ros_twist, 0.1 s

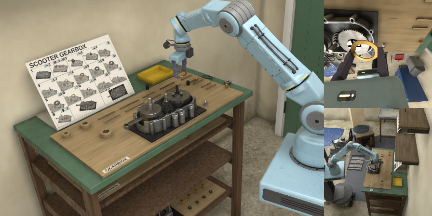R 645 -150 172, 1 0 -100, -1 -100 0, 59. Camera -102 1148 847, 48 -72 -50, -85 -52 -8

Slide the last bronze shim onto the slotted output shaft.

twist: {linear: {x: -0.039, y: 0.141, z: -0.044}, angular: {x: 0.00, y: 0.00, z: 0.00}}
gripper: {position: 0.050}
